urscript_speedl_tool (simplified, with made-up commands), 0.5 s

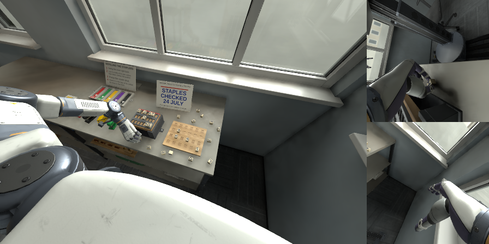R 548 369 23, 0 100 0, 38 0 93, 96, tips 15 -12 123, 21 106 124, 4 106 125, -13 107 122, -28 104 102. L -274 652 364, 37 91 16, -39 0 92, 5, tips 15 -32 125, 15 -60 126, 6 -44 74, -10 -40 66, -21 -39 60. Base. Head 22 53. Camera 674, 0 80 60, 100 0 0

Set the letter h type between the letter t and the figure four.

right: speedl(in_tool([0.000, 0.000, 0.000, 0.00, 0.00, 0.00]), a=5)
right: rq_move(0)
right: set_thumb([0.000, 0.000, 0.000])
right: set_index([0.000, 0.000, 0.000])
right: set_middle([0.000, 0.000, 0.000])
right: set_ring([0.000, 0.000, 0.000])
right: set_little([0.000, 0.000, 0.000])
left: speedl(in_tool([-0.065, 0.006, -0.122, -0.01, 0.00, -0.02]), a=5)
left: rq_move(255)
left: set_thumb([0.000, -0.011, -0.004])
left: set_index([0.001, 0.008, -0.002])
left: set_middle([-0.001, 0.000, -0.010])
left: set_ring([0.000, 0.000, -0.009])
left: set_little([0.001, 0.000, -0.007])
set_base([0.000, 0.000, 0.000])
set_head([0.00, 0.00])
